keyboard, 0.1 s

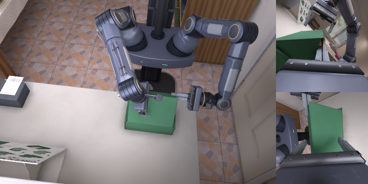R 92 845 533, 39 86 33, -10 40 -91, 110. L 213 860 578, -99 0 11, 7 -72 69, 2. Base. Camera 1790, 4 82 57, 100 -5 0

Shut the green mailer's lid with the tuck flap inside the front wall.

R> f4 w1 L> x2
